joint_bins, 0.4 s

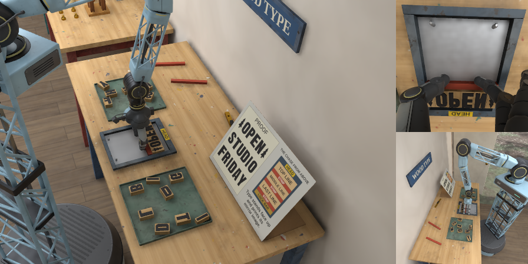R joints 41 71 -1 126 -2 -16 -91, 355 -264 894, 0 0 -100, 62 78 0, 56, tips 0 -40 176, 30 125 157, 0 38 178, -30 125 157. Torso joints 862. Base. Camera -603 -1003 2139, 64 31 -71, 49 -87 5

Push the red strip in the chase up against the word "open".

128 127 128 121 127 137 129 94 128 128 128 128 128 128 128 128 128 128 128 128 128 128 128 128
